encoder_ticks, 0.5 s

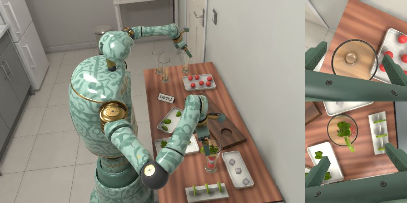R joints 92 67 -61 121 138 -130 -81, 441 -316 238, 18 1 -98, 0 -100 -1, 110. L joints 103 82 -95 86 102 -69 -146, 543 577 157, 50 9 -86, 17 -99 0, 110. Torso joints 285. Base. Camera 228 -1043 1083, 2 77 -64, 99 -9 -8
3091,2815,1358,3427,3615,564,1132,110,3219,2986,967,3025,3207,1261,391,110,285,0,0,2048

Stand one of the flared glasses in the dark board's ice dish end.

3091,2815,1358,3427,3615,564,1132,110,3201,2985,962,3022,3195,1289,383,110,285,0,0,2048
